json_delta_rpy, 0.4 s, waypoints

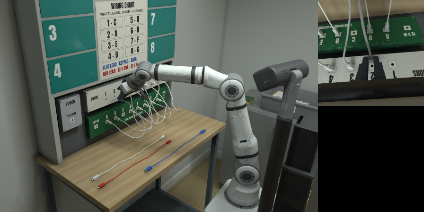R 657 172 234, 68 -5 -73, 8 100 0, 11. Base. Camera -236 1134 774, 52 -75 -41, -81 -58 2

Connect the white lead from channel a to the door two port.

{"arm": {"position": {"x": 14.7, "y": -1.8, "z": 4.4}, "rotation": {"roll": 0.1, "pitch": -0.7, "yaw": 0.5}, "grip": 0.00}}
